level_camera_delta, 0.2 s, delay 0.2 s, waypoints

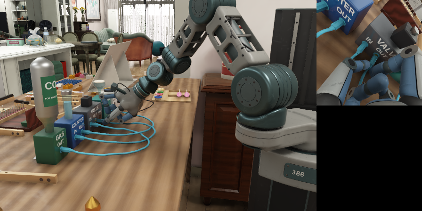R -183 343 941, -73 67 13, 18 0 98, 3, tips 0 -11 158, 21 0 125, 0 11 159, 24 0 98. Base. Camera 380, 0 29 96, 100 0 0

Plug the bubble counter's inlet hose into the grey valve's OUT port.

R486498500500500500497t500508496i500500500m500488494r500500499 B500500500
